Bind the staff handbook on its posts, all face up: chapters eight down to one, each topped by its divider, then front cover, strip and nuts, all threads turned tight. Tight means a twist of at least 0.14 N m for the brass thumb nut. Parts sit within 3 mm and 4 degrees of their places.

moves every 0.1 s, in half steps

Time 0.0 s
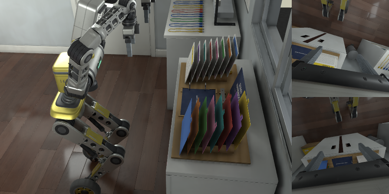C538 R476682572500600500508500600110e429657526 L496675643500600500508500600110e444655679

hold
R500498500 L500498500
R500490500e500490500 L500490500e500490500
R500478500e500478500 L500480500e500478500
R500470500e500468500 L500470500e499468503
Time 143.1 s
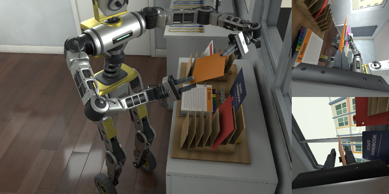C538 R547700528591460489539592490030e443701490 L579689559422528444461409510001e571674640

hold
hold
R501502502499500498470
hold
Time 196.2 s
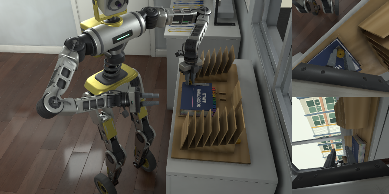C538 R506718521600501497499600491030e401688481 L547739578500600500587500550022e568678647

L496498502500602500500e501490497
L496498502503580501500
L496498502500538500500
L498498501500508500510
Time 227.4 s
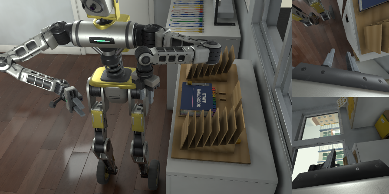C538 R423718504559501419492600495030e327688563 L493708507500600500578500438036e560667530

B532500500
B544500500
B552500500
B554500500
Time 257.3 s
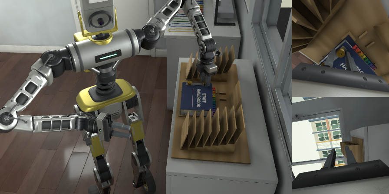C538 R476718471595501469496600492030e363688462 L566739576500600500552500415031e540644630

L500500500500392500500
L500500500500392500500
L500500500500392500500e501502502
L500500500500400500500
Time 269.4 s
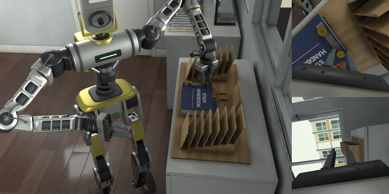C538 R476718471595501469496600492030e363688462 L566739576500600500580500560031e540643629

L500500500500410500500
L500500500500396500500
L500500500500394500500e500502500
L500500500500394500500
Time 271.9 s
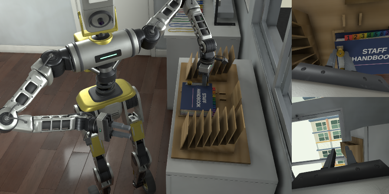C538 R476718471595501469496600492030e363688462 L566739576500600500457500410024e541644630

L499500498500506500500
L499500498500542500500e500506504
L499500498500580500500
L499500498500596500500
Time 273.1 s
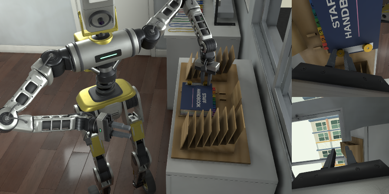C538 R476718471595501469496600492030e363688462 L567739576501600500423500563024e541644630

L495500498499600503500
L495500498501598502500e502504499
L493500499501598502500
L496500502500600500500
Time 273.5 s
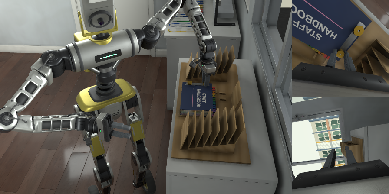C538 R476718471595501469496600492030e363688462 L566739575500600500487500599023e541644630

L498500501500600500500
L498500501501600502500e501504502
L500500500500592500500
L502500499500558500500
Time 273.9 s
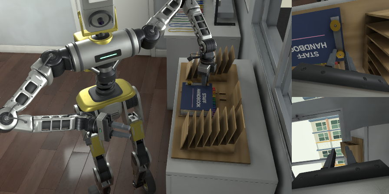C538 R476718471595501469496600492030e363688462 L566739576500600500555500583025e540644630

L499500498500522500506
hold
hold
hold
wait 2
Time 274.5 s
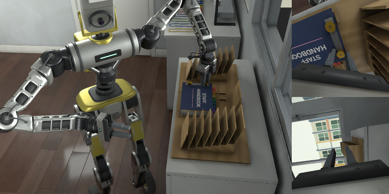C538 R476718471595501469496600492030e363688462 L566739575500600500563500577031e541644630

L501482502
L503460501
L502438499
L504424498
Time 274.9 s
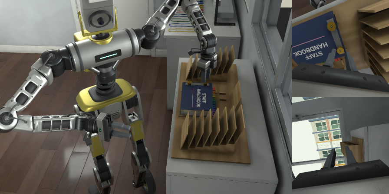C538 R476718471595501469496600492030e363688462 L567731576500600500563500578031e537641632

L504418498e468492516
L504420498
L503438501
L503458501
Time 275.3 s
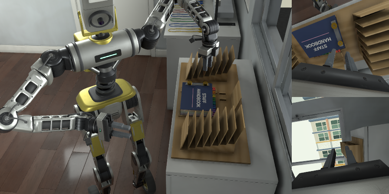C538 R476718471595501469497600492030e363688462 L567714575500600500563500577031e530639634

L502480499
L500494500
hold
hold
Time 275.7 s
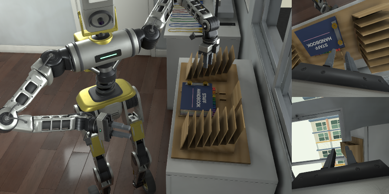C538 R476718471595501469496600492030e363688462 L567711575500600500563500578031e530639635

hold
hold
hold
hold
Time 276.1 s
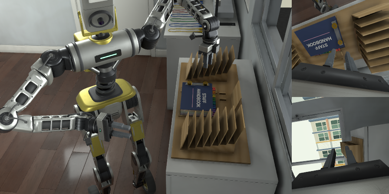C538 R476718471595501469496600492030e363688462 L567711575500600500563500578031e530639635

hold
hold
hold
hold
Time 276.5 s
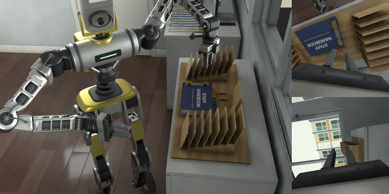C538 R476718471595501469496600492030e363688462 L567711575500600500563500578031e530639635

done
